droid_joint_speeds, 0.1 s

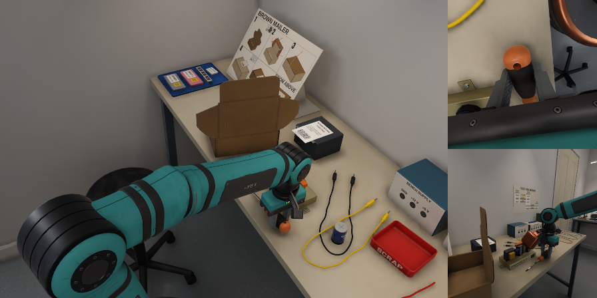R joints -40 -16 129 2 66 -74, 369 268 825, -2 3 -100, -92 -39 0, 32. Base. Camera 160 -434 1703, 6 76 -65, 100 -8 0

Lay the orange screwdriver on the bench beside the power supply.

[-0.02, 0.00, 0.01, -0.04, -0.01, 0.05, 0.80, 0.000, 0.000, 0.00]
